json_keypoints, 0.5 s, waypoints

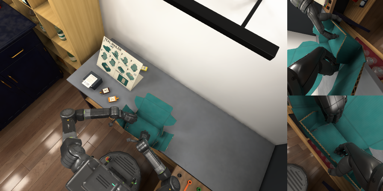R 371 12 23, -13 -5 -99, 92 36 -14, 62, tips 15 10 125, 20 86 126, 4 88 125, -12 85 121, -28 87 110. L 452 168 46, 49 3 -87, -5 100 0, 0, tips 15 -39 124, 20 -52 125, 4 -53 124, -13 -52 122, -28 -51 110. Base. Camera 147 -43 1374, 36 18 -91, 61 -79 8
{"right": {"points": [387.1, 17.6, 141.9, 333.7, -3.1, 28.8, 409.1, 26.3, 17.3], "thumb": [15.2, 10.1, 124.8], "index": [20.5, 86.0, 125.7], "middle": [4.5, 87.7, 125.0], "ring": [-12.1, 84.7, 121.3], "little": [-27.7, 87.0, 109.5]}, "left": {"points": [393.5, 165.3, 150.1, 451.8, 178.4, 45.5, 452.8, 158.5, 45.5], "thumb": [14.9, -39.1, 124.0], "index": [20.4, -52.2, 124.7], "middle": [4.5, -52.7, 124.3], "ring": [-13.0, -52.2, 122.0], "little": [-28.2, -51.2, 109.6]}, "base": [0.0, 0.0, 0.000]}

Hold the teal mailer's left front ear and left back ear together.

{"right": {"points": [388.0, 17.8, 136.2, 342.0, -0.5, 22.7, 398.5, 21.5, 12.8], "thumb": [16.1, 23.7, 123.3], "index": [20.5, 77.2, 125.5], "middle": [4.5, 78.9, 125.0], "ring": [-12.1, 77.3, 121.3], "little": [-27.6, 79.4, 109.5]}, "left": {"points": [355.3, 163.1, 109.6, 441.9, 178.2, 27.3, 443.1, 158.2, 27.4], "thumb": [16.8, -54.4, 118.0], "index": [20.0, -44.3, 121.5], "middle": [3.9, -50.3, 123.5], "ring": [-12.0, -48.3, 120.0], "little": [-27.1, -49.5, 109.0]}, "base": [0.1, -0.1, 0.000]}
